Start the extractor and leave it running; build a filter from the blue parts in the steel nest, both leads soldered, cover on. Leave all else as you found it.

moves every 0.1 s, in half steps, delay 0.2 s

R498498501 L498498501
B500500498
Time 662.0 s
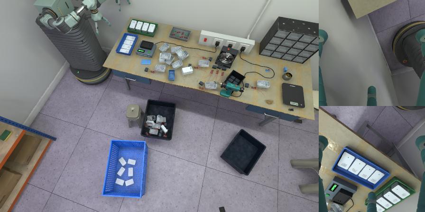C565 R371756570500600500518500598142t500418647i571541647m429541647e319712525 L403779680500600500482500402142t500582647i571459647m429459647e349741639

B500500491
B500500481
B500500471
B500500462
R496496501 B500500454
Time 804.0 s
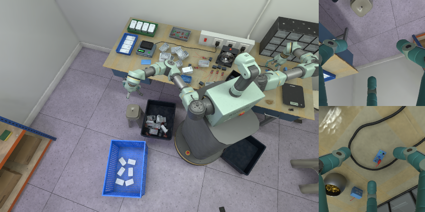C565 R750794478500600500504500600075t500453648i539522647m461522647e744710411 L449754401469594516478509403088t500552647i545474647m455474647e520725428

Rt500513497i495497500m505497500
Rt500513496i495497500m505497500
Rt500512496i495497500m505497500
Rt500511497
Rt500509497
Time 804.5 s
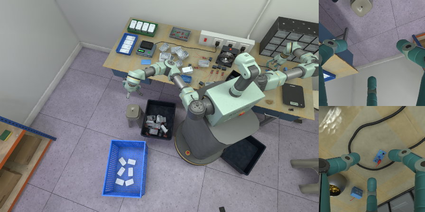C565 R750794478500600500504500600052t500473644i533519647m468519647e744710411 L449754401469594516478509403088t500552647i545474647m455474647e520725428

Rt500508498
Rt500508497
Rt500507498
Rt500507497
Rt500507498
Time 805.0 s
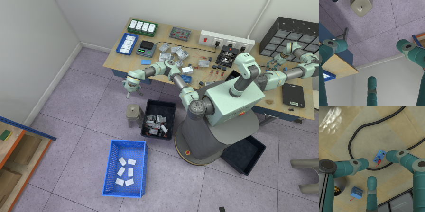C565 R750794478500600500504500600038t500488639i530517647m471517647e744710411 L449754401469594516478509403088t500552647i545474647m455474647e520725428

Rt500507497
R497496497t500507497
Rt500507497
Rt500507497
R497496497t500506497
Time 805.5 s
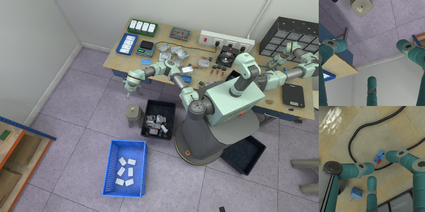C565 R750794478500600500504500600031t500498635i530517647m471517647e744710411 L449754401469594516478509403088t500552647i545474647m455474647e520725428

Rt500506497
Rt500506496
Rt500508491
Rt500508494
Rt500508494
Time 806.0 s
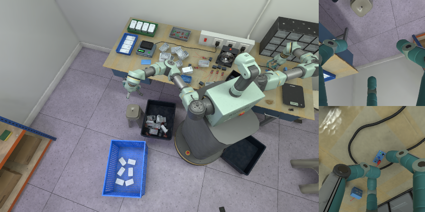C565 R750794477500600500504500600035t500509628i530517647m471517647e744710411 L449754401469594516478509403088t500552647i545474647m455474647e520725428

R501500497t500513484
R502506499t500511486
R505518502t500508488
R509534507
R513548512
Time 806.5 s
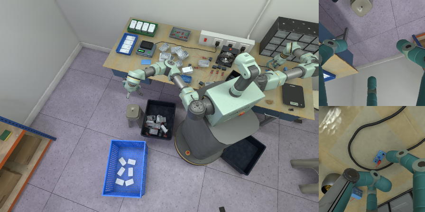C565 R750795478500600500504500600046t500525611i530517647m471517647e744710412 L449754401469594516478509403088t500552647i545474647m455474647e520725428

R514554514
R513552512
R508544505t500500501
R504536500
R502528499t500500502
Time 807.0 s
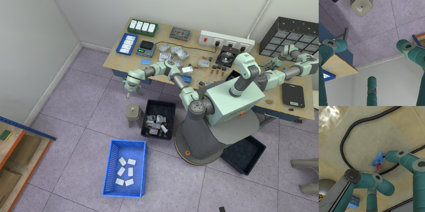C565 R753804480500600499504501600047t500526609i530517647m471517647e743713417 L449754401469594516478509403088t500552647i545474647m455474647e520725428

R499524498
R499518498
R499512498
hold
hold
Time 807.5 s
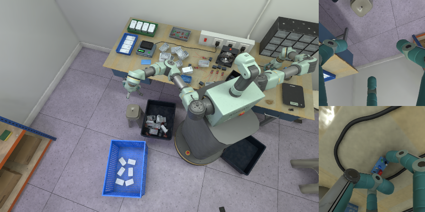C565 R753810480500600500504500600047t500526611i530517647m471517647e742715421 L449754401469594516478509403088t500552647i545474647m455474647e520725428

hold
hold
hold
hold
hold
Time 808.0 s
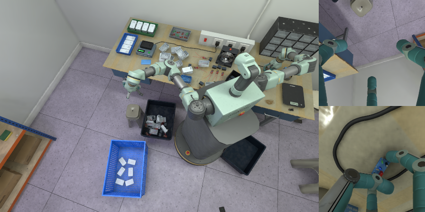C565 R753811480500600500504500600047t500526611i530517647m471517647e742715421 L449754401469594516478509403088t500552647i545474647m455474647e520725428

hold
hold
hold
hold
hold
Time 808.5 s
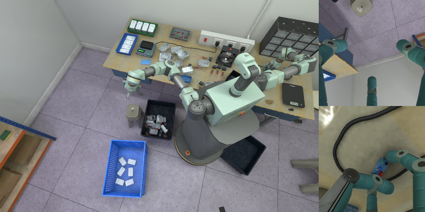C565 R753811480500600500504500600047t500526611i530517647m471517647e742715421 L449754401469594516478509403088t500552647i545474647m455474647e520725428

hold
Ri493496500m506496500
hold
hold
hold
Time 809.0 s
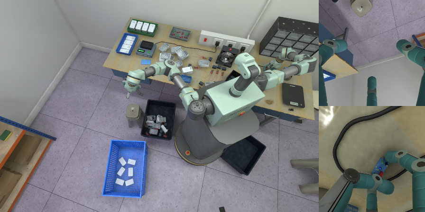C565 R753811480500600500504500600043t500526611i527516647m473516647e742715421 L449754401469594516478509403088t500552647i545474647m455474647e520725428

Rm502499500
Rm503499499
Ri498499499m504499499
Ri497499499m505499499
Ri496499499
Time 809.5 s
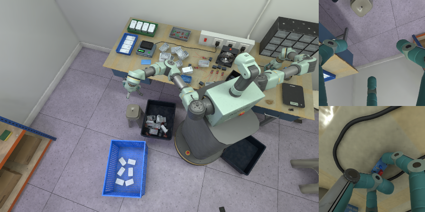C565 R753811480500600500504500600037t500526611i524513647m476513647e742715421 L449754401469594516478509403088t500552647i545474647m455474647e520725428

Rm505500499
Ri495500499
Ri494500499m505501499
hold
hold
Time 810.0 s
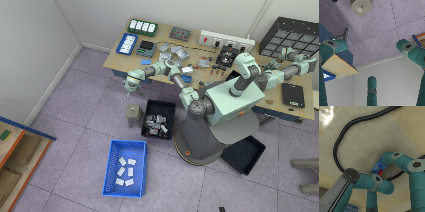C565 R753811480500600500504500600037t500526611i524513647m477513647e742715421 L449754401469594516478509403088t500552647i545474647m455474647e520725428

hold
hold
hold
R499492498
R497486499
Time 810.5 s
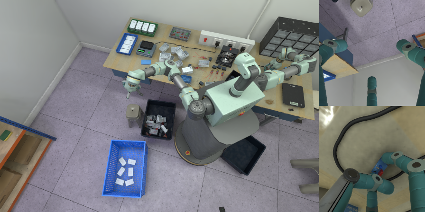C565 R753811480500600500504500600037t500526611i524513647m477514647e742715421 L449754401469594516478509403088t500552647i545474647m455474647e520725428

R497474497500496500500
R492460497500490500500
R483442496500476500500e511492472
R472426493500460500500
R455412494502440499500
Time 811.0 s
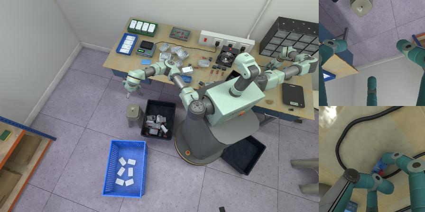C565 R752806480500600499499501600037t500526611i524514647m477514647e742714419 L449754401469594516478509403088t500552647i545474647m455474647e520725428

R441406490500424500500
R425406488500412500500
R413410486500404500500
R403416485500400500500
R397422483500400500500
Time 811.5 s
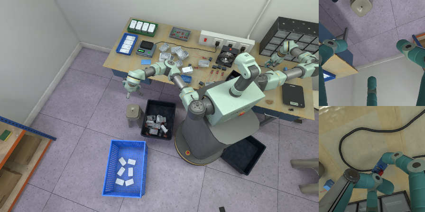C565 R740789479500600500451500587037t500526611i524514647m477514647e744709411 L449754401469594516478509403088t500552647i545474647m455474647e520725428

R393426483500400500500e498490505
R391428483500400500500
R391428483500400500500
R389428484498400501500
R389428484498400501500
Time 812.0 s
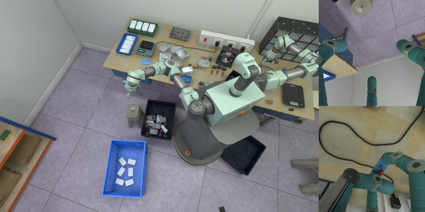C565 R722776477500600500409500542037t500526611i524514647m477514647e745706410 L449754401469594516478509403088t500552647i545474647m455474647e520725428

R389428484498400501500
R391430483500400500500
R390432481500398500500
R389438482500398500500
R386446481499400503500
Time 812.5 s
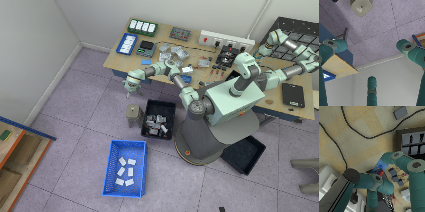C565 R698761474501600500405501468037t500526611i524514647m477514647e742706419 L449754401469594516478509403088t500552647i545474647m455474647e520725428

R382460482499400503500
R378472482498400501500
R375484481500400500500e427556619
R373492480500400500500
R371498480500400500500
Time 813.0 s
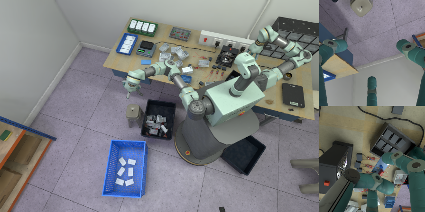C565 R677753471500600500442500418037t500526611i523514647m477514647e736714434 L449754401469594516478509403088t500552647i545474647m455474647e520725428

R371502480500400500500
R371506480501400502500e398508598
R371508480501400502500e393502591
R373510480500400500500
R373512480500400500500
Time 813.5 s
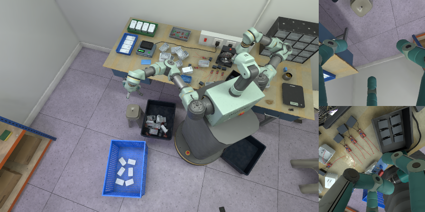C565 R649754468500600500514500401037t500526611i523514647m477514647e714720460 L449754401469594516478509403088t500552647i545474647m455474647e520725428

R373512480500400500500
R371512480499400503500
R371512480499400503500
R373512480501400502500
R373514480500400500500
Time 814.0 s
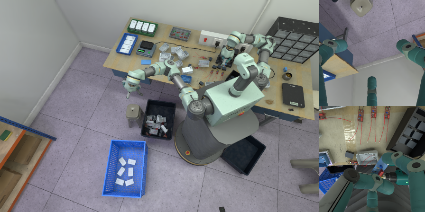C565 R623757465500600500574499433037t500526611i523514647m477514647e689719474 L449754401469594516478509403088t500552647i545474647m455474647e520725428

R375518481500400500500
R378526482500400500500
R382536482501400502500e383508512
R389548482501400502500
R393560483499400503500
